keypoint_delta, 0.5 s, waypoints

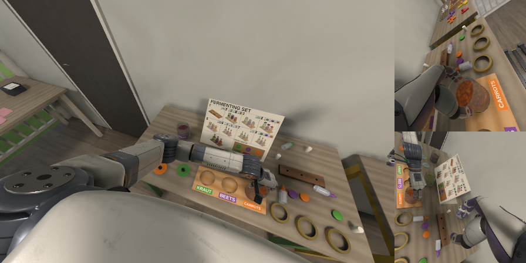R 567 341 132, 0 100 0, -50 0 87, 44, tips 15 17 124, 24 76 125, 6 77 125, -10 40 66, -21 39 60. L 294 649 170, 1 100 0, -100 1 5, 72, tips 15 -4 124, 23 -91 126, 6 -91 125, -10 -43 56, -22 -42 51. Base. Head 20 52. Camera 768, 0 79 61, 100 0 0

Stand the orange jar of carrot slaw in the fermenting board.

R499500500503500496498500504t500500500i500500500m500500500r500500500l500500500 L500498500476501501523501498t500517498i500487499m500485500r500502504l500501503 B500500500
